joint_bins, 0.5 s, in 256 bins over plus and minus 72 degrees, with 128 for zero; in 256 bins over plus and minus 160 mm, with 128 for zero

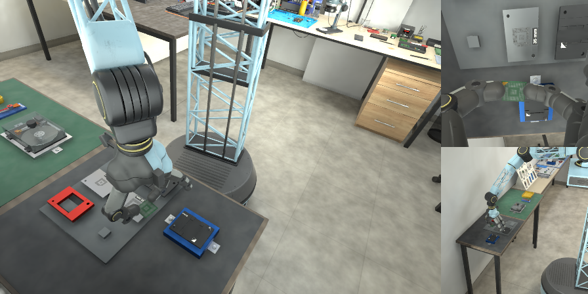R joints 17 97 46 71 98 -47 71, 770 135 83, -1 0 -100, -95 30 1, 24, tips 0 -25 157, 30 105 171, 0 22 159, -30 106 171. Torso joints 929. Camera 1052 370 572, -73 -21 -65, -36 93 11

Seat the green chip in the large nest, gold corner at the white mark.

124 130 131 127 125 125 68 15 128 128 128 128 128 128 128 128 128 128 128 128 128
